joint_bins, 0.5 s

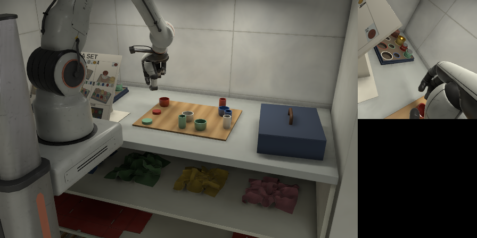R joints 9 25 114 59 36 -116, 639 37 110, 4 3 -100, 76 64 5, 29, tips 23 32 155, 23 102 156, 9 62 105, -14 57 94, -30 56 85. Torso joints 572. Base. Camera -620 -633 580, 84 36 -40, 39 -92 0

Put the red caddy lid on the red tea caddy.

145 154 135 171 129 62 53 128 128 128 128 128 128 128 128 128 128 128 128 128 128 128 128 128 128 128
